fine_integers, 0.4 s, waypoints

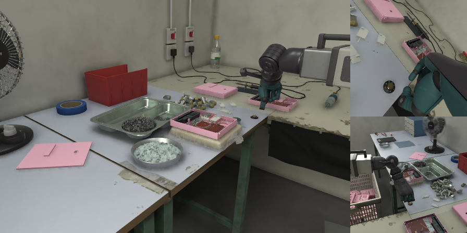R 322 -538 759, 0 0 -100, -45 -89 0, 2, tips 18 32 104, 18 63 104, 7 36 87, -9 31 78, -19 32 70. Camera 747 347 1097, -11 -92 -37, -99 11 1
32160,-53826,75874,-30527,7300,87,197,1756,3244,10404,1823,6277,10435,662,3605,8691,-858,3144,7792,-1850,3229,7041

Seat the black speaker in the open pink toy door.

33650,-53965,74541,-30525,7293,91,241,1759,3238,10405,1795,6301,10443,678,3602,8701,-860,3132,7740,-1817,3278,7129
